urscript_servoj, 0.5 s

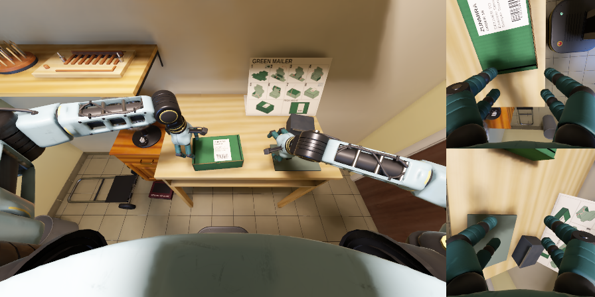R joints 49 69 -75 132 32 -65 57, 458 -217 1016, 57 5 -82, 79 25 56, 65, tips 19 -40 131, 19 41 131, -19 41 131, -19 -40 131. L joints 84 47 -97 113 79 -74 62, 440 129 1030, 9 -9 -99, -99 11 -10, 65, tips 18 41 131, 19 -40 131, -19 -40 131, -19 40 132. Torso joints 838. Base. Head 0 58. Camera 123 -1 1524, 53 0 -85, 0 -100 0
servoj([0.8635, 1.2064, -1.3117, 2.2992, 0.5557, -1.1363, 0.9903]) # right
rq_move(107) # right
set_thumb([0.019, -0.040, 0.131]) # right
set_index([0.019, 0.041, 0.131]) # right
set_middle([-0.019, 0.041, 0.131]) # right
set_ring([-0.019, -0.040, 0.131]) # right
servoj([1.4663, 0.8145, -1.6971, 1.9771, 1.3720, -1.2935, 1.0774]) # left
rq_move(108) # left
set_thumb([0.018, 0.041, 0.131]) # left
set_index([0.019, -0.040, 0.131]) # left
set_middle([-0.019, -0.040, 0.131]) # left
set_ring([-0.019, 0.040, 0.132]) # left
set_torso([0.838])
set_base([0.000, 0.000, 0.0000])
set_head([0.0010, 1.0110])

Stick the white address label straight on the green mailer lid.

servoj([0.8635, 1.2054, -1.3120, 2.2973, 0.5555, -1.1366, 0.9900]) # right
set_thumb([0.019, -0.041, 0.131]) # right
set_index([0.019, 0.040, 0.131]) # right
servoj([1.4968, 1.1457, -1.6874, 2.0251, 1.4517, -1.2481, 0.5969]) # left
rq_move(106) # left
set_thumb([0.018, 0.040, 0.132]) # left
set_index([0.019, -0.041, 0.131]) # left
set_middle([-0.019, -0.041, 0.131]) # left
set_base([0.000, 0.000, 0.0001])
